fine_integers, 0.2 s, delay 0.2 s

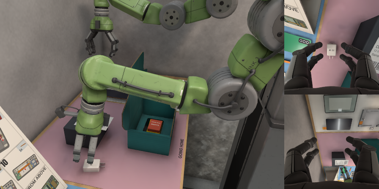R 540 -210 1017, 0 14 -99, -100 -1 0, 76, tips 18 -46 147, 18 46 147, -18 47 147, -18 -46 147. L 425 227 875, 19 6 -98, 27 -96 0, 48, tips 18 32 147, 18 -32 147, -18 -32 147, -18 32 146. Base. Camera 172 664 1342, 18 -85 -50, -97 -22 3
53988,-20972,101698,-21573,21430,1568,7637,1842,-4609,14650,1842,4628,14654,-1842,4652,14667,-1842,-4617,14686,42478,22719,87475,-30677,-4139,-3054,4796,1842,3186,14715,1842,-3210,14670,-1842,-3183,14690,-1842,3208,14641,0,0,0

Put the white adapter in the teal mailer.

53885,-20871,101740,-21538,21441,1464,7371,1842,-4409,14650,1842,4428,14654,-1842,4452,14667,-1842,-4417,14686,42340,22749,87543,-30686,-4144,-3072,4818,1842,3160,14668,1842,-3246,14675,-1842,-3219,14696,-1842,3158,14653,-15,-1,0
